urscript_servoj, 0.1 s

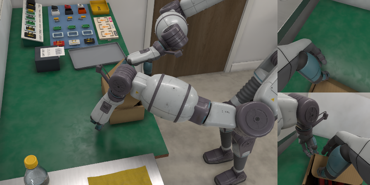R joints 69 25 -62 113 7 -81 82, 733 67 963, 31 26 -91, 95 -17 27, 47, tips 21 24 153, 30 91 155, 5 92 155. L joints 73 26 -48 76 47 -83 86, 857 108 860, -13 -57 -81, -64 -58 50, 25, tips 23 -35 153, 30 -81 155, 6 -81 155. Torso joints 492. Base. Camera 980 914 1731, -23 -70 -68, -96 26 6
servoj([1.1971, 0.4410, -1.0861, 1.9693, 0.1146, -1.4169, 1.4282]) # right
rq_move(153) # right
set_thumb([0.021, 0.024, 0.153]) # right
set_index([0.030, 0.091, 0.155]) # right
set_middle([0.005, 0.092, 0.155]) # right
servoj([1.2668, 0.4548, -0.8397, 1.3296, 0.8152, -1.4450, 1.5087]) # left
rq_move(201) # left
set_thumb([0.023, -0.035, 0.153]) # left
set_index([0.030, -0.081, 0.155]) # left
set_middle([0.006, -0.081, 0.155]) # left
set_torso([0.492])
set_base([0.000, 0.000, 0.0000])

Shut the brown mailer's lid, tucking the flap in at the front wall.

servoj([1.1955, 0.4414, -1.0864, 1.9607, 0.1155, -1.4052, 1.4256]) # right
rq_move(157) # right
set_thumb([0.021, 0.025, 0.153]) # right
set_middle([0.006, 0.091, 0.155]) # right
servoj([1.2669, 0.4547, -0.8396, 1.3290, 0.8148, -1.4434, 1.5078]) # left
rq_move(198) # left
set_thumb([0.021, -0.034, 0.153]) # left
set_middle([0.006, -0.082, 0.155]) # left
set_base([0.000, 0.000, 0.0001])
